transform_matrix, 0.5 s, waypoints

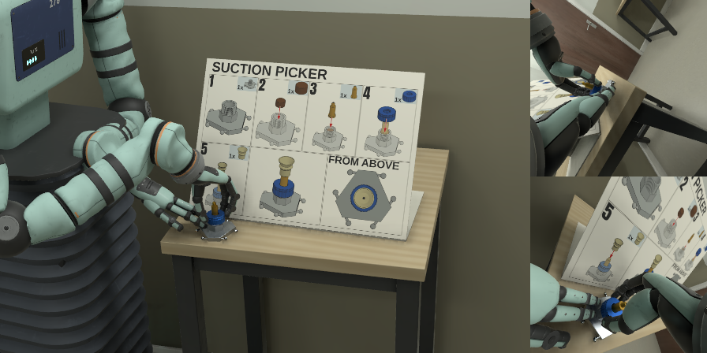R 406 -3 40, 1 0 -100, 57 82 1, 29, tips 13 18 105, 21 60 106, 5 60 106. L 304 6 -15, 10 24 -97, -99 -2 -11, 25, tips 47 -87 63, 23 -121 81, 4 -129 85. Base. Camera 1040 -1273 827, -34 82 -45, 93 36 -5
right matrix: -0.821 0.570 0.006 0.406 0.570 0.822 0.002 -0.003 -0.004 0.005 -1.000 0.040; gripper: 0.029; thumb: 0.013 0.018 0.105; index: 0.021 0.060 0.106; middle: 0.005 0.060 0.106
left matrix: 0.041 -0.994 0.104 0.304 -0.971 -0.015 0.237 0.006 -0.234 -0.111 -0.966 -0.015; gripper: 0.025; thumb: 0.047 -0.087 0.063; index: 0.023 -0.121 0.081; middle: 0.004 -0.129 0.085
base: 0.000 0.000 0.000

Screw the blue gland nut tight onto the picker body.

right matrix: -0.916 -0.401 -0.004 0.407 -0.401 0.916 -0.002 -0.004 0.004 -0.001 -1.000 0.039; gripper: 0.012; thumb: 0.013 0.033 0.102; index: 0.019 0.050 0.104; middle: 0.005 0.053 0.103
left matrix: 0.015 -1.000 0.000 0.301 -0.966 -0.014 0.258 0.009 -0.258 -0.004 -0.966 -0.032; gripper: 0.010; index: 0.027 -0.093 0.101; middle: 0.008 -0.115 0.099
